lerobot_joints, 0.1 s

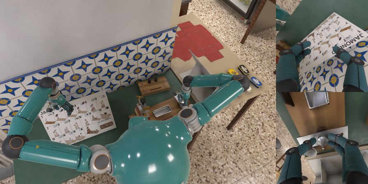R joints 71 106 -90 129 -94 58 -130, 285 -414 94, 1 0 -100, 98 -18 1, 30, tips 0 -24 146, 12 23 146, -12 23 147. L joints 137 89 -118 109 -62 86 85, 392 332 342, 0 0 -100, 68 73 0, 59, tips 0 39 145, 12 -38 147, -12 -38 147. Torso joints 484. Base. Camera -306 183 1336, 53 -23 -82, -41 -91 -1
{"right_j1.pos": 70.6, "right_j2.pos": 106.1, "right_j3.pos": -90.1, "right_j4.pos": 128.8, "right_j5.pos": -94.3, "right_j6.pos": 57.7, "right_j7.pos": -130.1, "right_grip.pos": 24, "right_thumb_x.pos": 0.0, "right_thumb_y.pos": -24.5, "right_thumb_z.pos": 145.6, "right_index_x.pos": 11.5, "right_index_y.pos": 23.1, "right_index_z.pos": 146.2, "right_middle_x.pos": -11.5, "right_middle_y.pos": 23.1, "right_middle_z.pos": 146.7, "left_j1.pos": 137.4, "left_j2.pos": 88.8, "left_j3.pos": -117.8, "left_j4.pos": 108.7, "left_j5.pos": -61.8, "left_j6.pos": 85.9, "left_j7.pos": 84.5, "left_grip.pos": 47, "left_thumb_x.pos": 0.0, "left_thumb_y.pos": 38.6, "left_thumb_z.pos": 145.3, "left_index_x.pos": 11.5, "left_index_y.pos": -37.6, "left_index_z.pos": 146.6, "left_middle_x.pos": -11.5, "left_middle_y.pos": -38.2, "left_middle_z.pos": 146.7, "t1.pos": 483.9, "forward.pos": 0.0, "left.pos": 0.0, "turn_left.pos": 0.0}

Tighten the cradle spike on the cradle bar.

{"right_j1.pos": 69.6, "right_j2.pos": 106.2, "right_j3.pos": -89.2, "right_j4.pos": 128.6, "right_j5.pos": -94.0, "right_j6.pos": 57.7, "right_j7.pos": -151.0, "right_grip.pos": 19, "right_thumb_x.pos": 0.0, "right_thumb_y.pos": -19.5, "right_thumb_z.pos": 145.6, "right_index_x.pos": 11.5, "right_index_y.pos": 19.1, "right_index_z.pos": 146.2, "right_middle_x.pos": -11.5, "right_middle_y.pos": 18.1, "right_middle_z.pos": 146.7, "left_j1.pos": 137.4, "left_j2.pos": 88.8, "left_j3.pos": -117.8, "left_j4.pos": 108.7, "left_j5.pos": -61.8, "left_j6.pos": 85.9, "left_j7.pos": 84.5, "left_grip.pos": 47, "left_thumb_x.pos": 0.0, "left_thumb_y.pos": 39.3, "left_thumb_z.pos": 145.3, "left_index_x.pos": 11.5, "left_index_y.pos": -38.2, "left_index_z.pos": 146.6, "left_middle_x.pos": -11.5, "left_middle_y.pos": -38.6, "left_middle_z.pos": 146.6, "t1.pos": 483.9, "forward.pos": 0.0, "left.pos": 0.1, "turn_left.pos": 0.0}
